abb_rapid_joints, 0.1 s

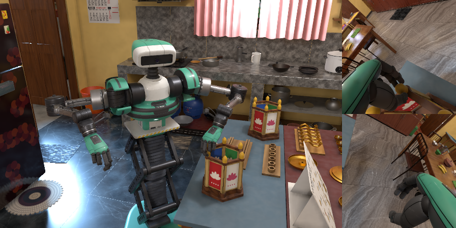R joints 102 104 -89 122 92 -63 3, 397 -400 331, 0 0 -100, 96 26 0, 34, tips 15 22 124, 24 71 125, 6 72 125, -10 40 66, -21 39 60. L joints 64 64 -65 122 90 -60 -19, 397 120 245, 0 0 -100, -33 95 0, 19, tips 16 -31 125, 22 -65 126, 4 -65 126, -10 -40 67, -21 -39 60. Torso joints 316. Base. Camera 1491 -624 1031, -82 41 -40, 45 89 -2
T_ROB_R: MoveAbsJ [102.0,104.4,-88.7,121.7,91.6,-62.6,2.6], vmax, fine, tool0;
T_ROB_R: g_MoveTo 34.0;
T_ROB_R: Set_thumb [15.4,22.2,124.1];
T_ROB_R: Set_index [23.6,70.9,125.3];
T_ROB_R: Set_middle [6.2,71.5,125.4];
T_ROB_R: Set_ring [-9.9,40.1,66.2];
T_ROB_R: Set_little [-21.2,39.1,59.8];
T_ROB_L: MoveAbsJ [64.0,64.4,-64.6,122.3,90.1,-59.9,-18.9], vmax, fine, tool0;
T_ROB_L: g_MoveTo 19.2;
T_ROB_L: Set_thumb [16.1,-30.9,124.6];
T_ROB_L: Set_index [21.7,-65.3,126.1];
T_ROB_L: Set_middle [3.6,-65.1,125.9];
T_ROB_L: Set_ring [-9.9,-40.1,66.6];
T_ROB_L: Set_little [-20.9,-39.1,59.5];
Set_torso [315.7];
Set_base [0.0,0.0,0.0];

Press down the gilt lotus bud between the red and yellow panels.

T_ROB_R: g_MoveTo 34.7;
T_ROB_R: Set_thumb [15.4,22.1,124.1];
T_ROB_R: Set_index [23.6,70.8,125.3];
T_ROB_R: Set_ring [-9.9,40.0,66.4];
T_ROB_R: Set_little [-20.5,39.0,59.2];
T_ROB_L: g_MoveTo 3.5;
T_ROB_L: Set_thumb [16.1,-39.0,123.1];
T_ROB_L: Set_index [20.6,-60.6,124.5];
T_ROB_L: Set_middle [4.1,-61.2,125.2];
T_ROB_L: Set_ring [-9.9,-40.1,66.7];
T_ROB_L: Set_little [-21.0,-38.4,58.7];
